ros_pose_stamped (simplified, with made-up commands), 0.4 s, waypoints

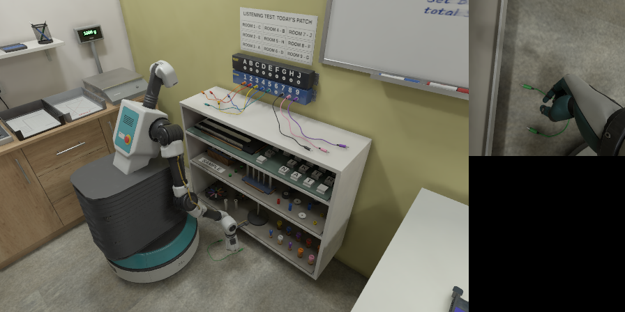R 296 -406 92, 32 50 -80, -36 -72 -60, 0, tips 15 36 124, 16 57 125, 6 43 75, -10 40 66, -21 39 60. Base. Camera -493 -1203 1549, 59 56 -58, 68 -74 -3
pose: {position: {x: 0.2964, y: -0.4065, z: 0.0917}, orientation: {x: -0.921, y: 0.229, z: -0.101, w: 0.298}}
gripper: {position: 0.0000}
thumb: {thumb_x: 0.0147, thumb_y: 0.0365, thumb_z: 0.1242}
index: {index_x: 0.0161, index_y: 0.0574, index_z: 0.1254}
middle: {middle_x: 0.0065, middle_y: 0.0433, middle_z: 0.0746}
ring: {ring_x: -0.0101, ring_y: 0.0404, ring_z: 0.0660}
little: {little_x: -0.0214, little_y: 0.0392, little_z: 0.0596}
base: {forward: 0.0000, left: 0.0000, turn_left: 0.000}

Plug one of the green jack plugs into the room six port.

pose: {position: {x: 0.2963, y: -0.4059, z: 0.0933}, orientation: {x: -0.922, y: 0.228, z: -0.101, w: 0.297}}
gripper: {position: 0.0001}
thumb: {thumb_x: 0.0148, thumb_y: 0.0365, thumb_z: 0.1244}
index: {index_x: 0.0159, index_y: 0.0578, index_z: 0.1256}
middle: {middle_x: 0.0065, middle_y: 0.0433, middle_z: 0.0739}
ring: {ring_x: -0.0101, ring_y: 0.0404, ring_z: 0.0661}
little: {little_x: -0.0211, little_y: 0.0392, little_z: 0.0596}
base: {forward: 0.0094, left: 0.0771, turn_left: 0.000}
